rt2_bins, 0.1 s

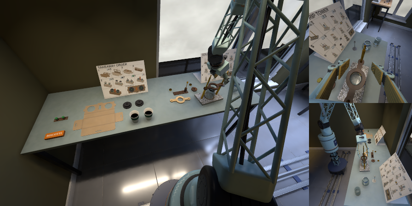R 727 -541 218, 17 -59 -79, -96 -28 0, 92. Base. Camera 55 192 847, 64 -16 -75, -24 -97 0

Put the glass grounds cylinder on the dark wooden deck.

0 131 109 132 127 128 124 124 128 128 128
